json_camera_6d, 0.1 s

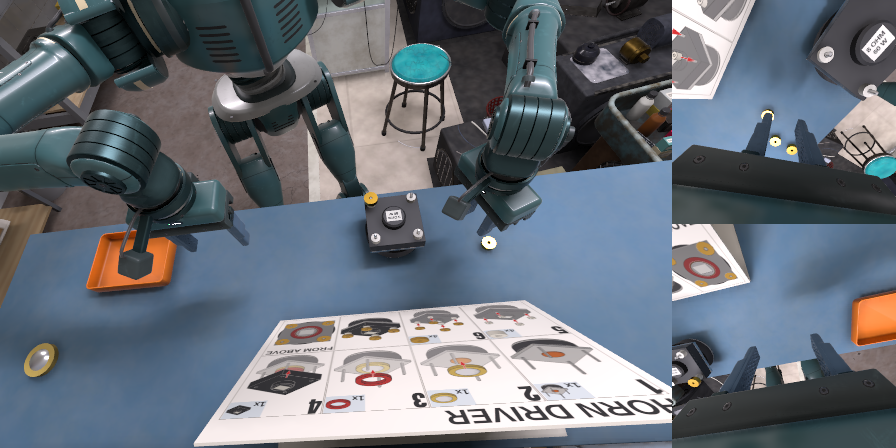R -180 24 491, 12 43 89, -99 12 7, 72. L 230 -9 531, 13 45 88, -41 -79 46, 33. Base. Camera 587, -13 -44 -89
{"right": {"position": [-0.180, 0.024, 0.491], "rotation": [0.077, 0.893, -0.444, -0.990, 0.122, 0.074], "gripper": 0.072}, "left": {"position": [0.230, -0.009, 0.531], "rotation": [-0.903, 0.422, -0.079, -0.409, -0.789, 0.459], "gripper": 0.033}, "base": [0.000, 0.000, 0.000]}

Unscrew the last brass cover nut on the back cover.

{"right": {"position": [-0.180, 0.024, 0.490], "rotation": [0.077, 0.893, -0.444, -0.990, 0.122, 0.074], "gripper": 0.072}, "left": {"position": [0.188, -0.025, 0.528], "rotation": [-0.989, -0.009, 0.147, 0.074, -0.894, 0.442], "gripper": 0.033}, "base": [0.000, 0.000, 0.000]}
